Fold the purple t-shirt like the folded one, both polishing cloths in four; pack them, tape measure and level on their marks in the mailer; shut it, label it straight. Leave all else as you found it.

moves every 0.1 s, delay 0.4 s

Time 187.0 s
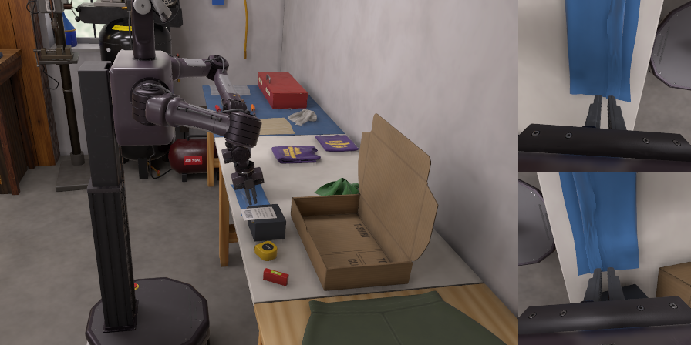C525 R508711632516599503597484517009e495611563 L495711687516599503403516483010e461612748

R499509500499500503503 L499509499499500503503
R498510499500500500503 L498509500500500500503
R499509499500500499503 L498509500500500499503
R499507500500500500503 L499507500500500500495
R499505500500500500495 L500505500500500500500
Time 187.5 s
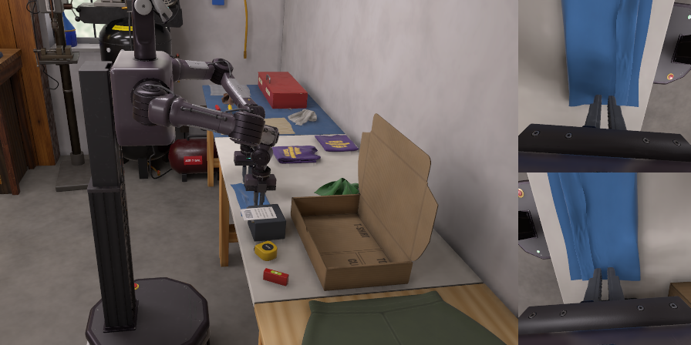C525 R510717633496600499598504518009e497613570 L498717687496600499402496482010e465614743

hold
R499501499 L499501500500500500497
hold
L499501500500500500507
hold
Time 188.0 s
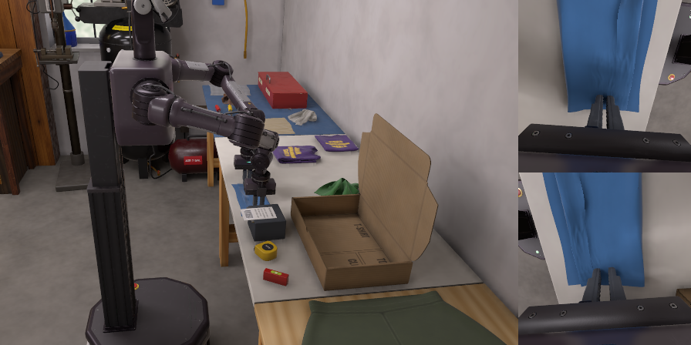C525 R510720633497600499598504518012e497615571 L498720687497600499402497483005e465616742

hold
R497501499500500500508 L497501499500500500512
R496501498500500500515 L495501499500500500519
R494501498 L495501499
R494501498500500500523 L495501499500500499509
R494501498 L493501499
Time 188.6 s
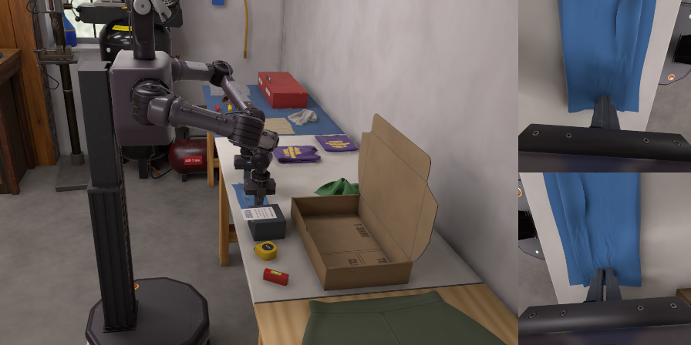C525 R510720633497600499598504518004e497615571 L498720687496600499402496483010e465616742

R495501498500500500516 L494501499500500500508
R495501498 L494501499
R495501498500500500508 L495501499501499500508
R493501498 L494501499
R494501498500500500508 L494501499500500500508
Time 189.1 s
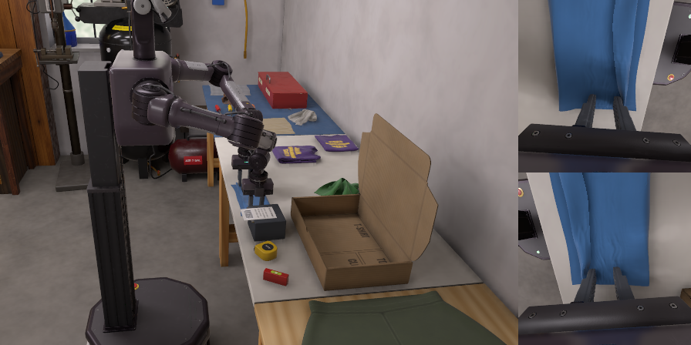C525 R508720633497600500598503518035e497615569 L495720687497600499402497483035e464616743

R494501497 L493500499
R494501498500501500508 L494501500500500501508
R494501498 L495501500
R494501498500500501507 L495501499500500500508
R494501498 L494501499
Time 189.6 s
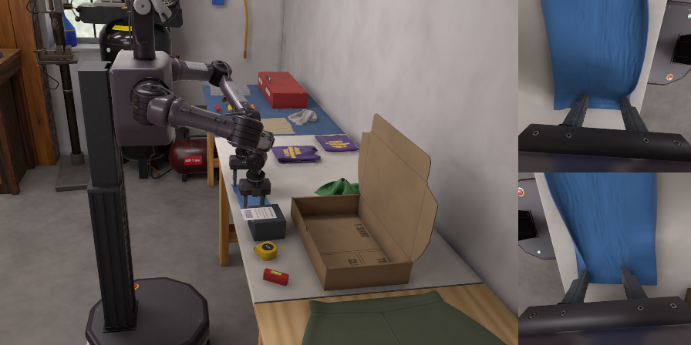C525 R506720632497600500598503518051e496616568 L493720686497600500402497482051e463617744

R494500498 L494500499
R495496498 L495497499
R497491498 L497493500
R499484499 L498487500
R499478500 L499483500
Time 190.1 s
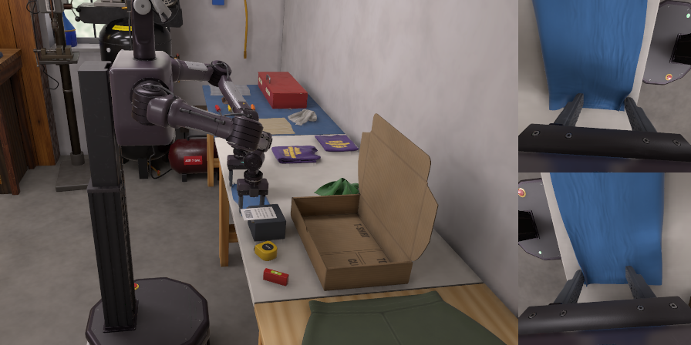C525 R503720632497600500598503518066e496616567 L491720686497600500402497482066e463617744

R499476500e501486498 L499482500
R499477500e501487499 L499483500
R499482500e501490500 L500486499
R499488499 L499491499
R499493499 L499495500
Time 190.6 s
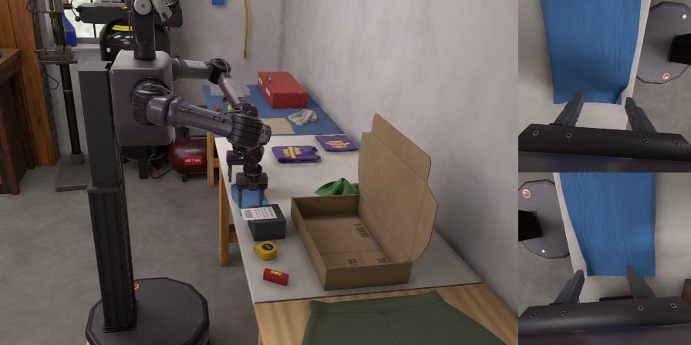C525 R503711632497600500598503517066e496611565 L490713686497600500402497482066e462613746

hold
hold
hold
hold
hold
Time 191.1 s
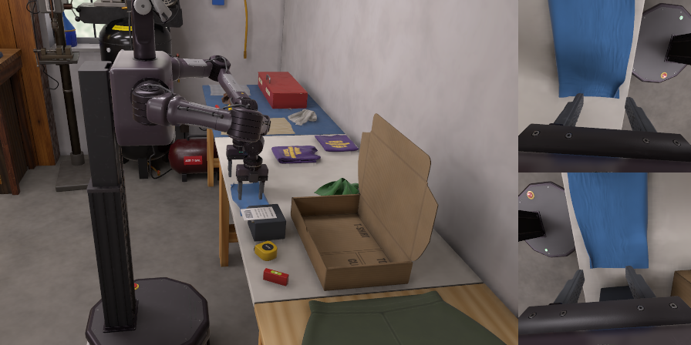C525 R503705632496600500598504517066e496608564 L490709686497600500402497482066e462612746

hold
L500500500
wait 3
R501494498500500500495 L499497499500505499489e503495497
R503487497500500500490 L501494499500510499477
R506479494e500481497 L502492498500511499500e502496499
R507474492500500500485e499470497 L503491496500511498472e503495498
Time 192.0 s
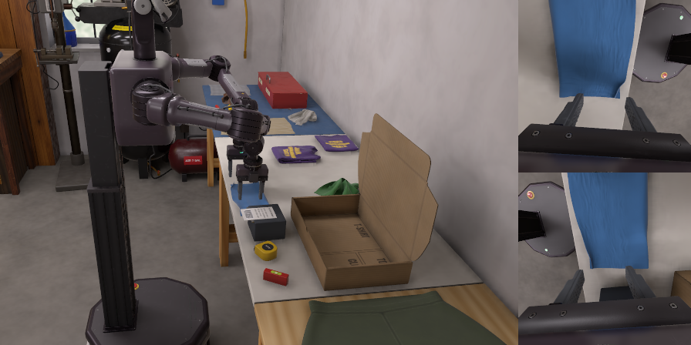C525 R503705632496600500598504517066e496608564 L491709686497600500402497482066e462612746

R509473491e497469497 L503492495500511498500
R510476490e496474496 L503494495501512499500
R513482489e496483494 L504496493501515499500
R516486487500500499497 L506498490500517499500
R519487484 L506500487500518500500
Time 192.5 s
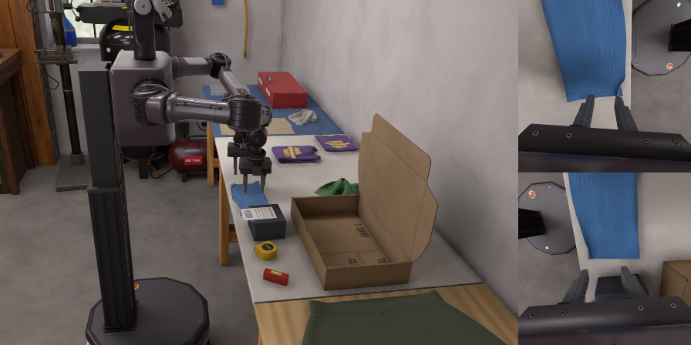C525 R506694628496600500598503517051e495596562 L492705684499600500400499503032e463608745

R522487482 L507500484500519500500
R526488480500500499500 L507499480500519500500
R528488479 L508499477500519500500
R529488478 L509499475500518500500
R530489478500500499496 L509500474500518500500
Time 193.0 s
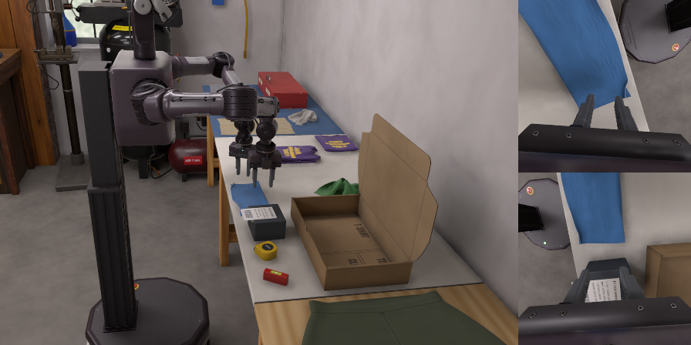C525 R516685620497600500598503517048e492590556 L495704678500600500406500535032e468607739

R529491478e498494499 L509500473500519500500
R528491479500500499495 L510499472500519500500
R526491481 L509499472500518500500e512497470
R524492482 L509499473500518499500e511495470
R521493485 L508499474499519499500
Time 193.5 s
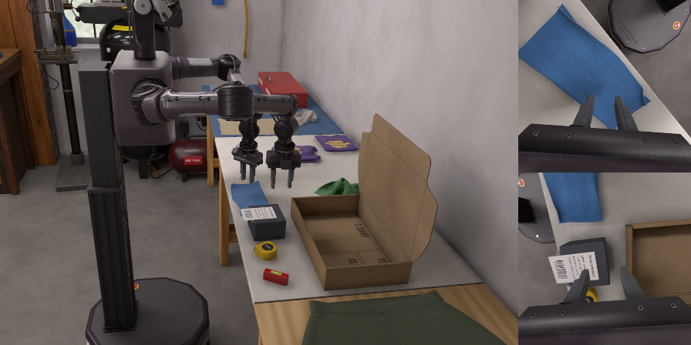C525 R532680607498600500598502518048e489587552 L500704664500600501425499566032e475606726

R516495488499500499500 L508499475499519500500
R511496493499500498500 L507499477500518500500
R506497496 L505500479500518500500
R502498498500500499497 L504500482500519500500
L504499485500518499500
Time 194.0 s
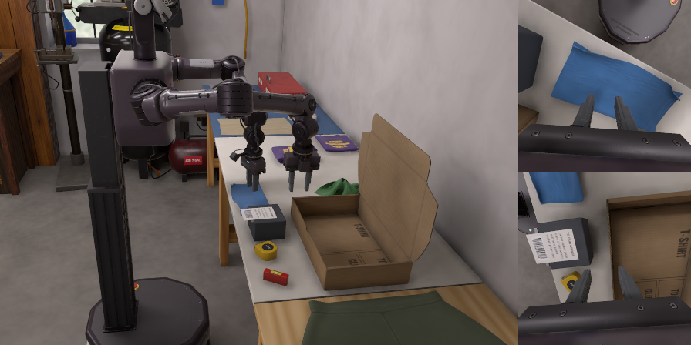C525 R545676597499600500598501518043e489586553 L505704648500600500453500588032e480604710

L503501488500510499500
L501505490500503500500
L500509491
L501511492
L500509494
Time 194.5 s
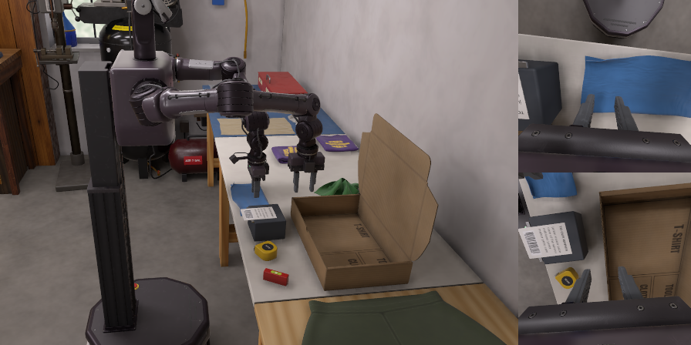C525 R547676595500600500598500518043e489585553 L508705638500600501482499598032e481603699

L499506496
L499503498
hold
hold
hold
